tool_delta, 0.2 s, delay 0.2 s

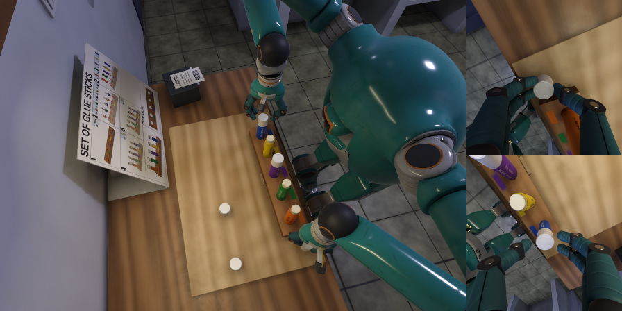R 84 627 491, 0 100 1, -96 0 27, 40, tips 0 -29 145, 12 28 147, -12 28 147. L 192 729 132, 0 100 1, -98 0 21, 22, tips 0 21 145, 12 -18 146, -12 -19 146. Base. Camera 780, -1 87 49, 100 1 0

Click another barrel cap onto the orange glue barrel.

R589516505501501419499t500500500i500500500m500501500 L485513404500500500485t500482493i500513495m500513495
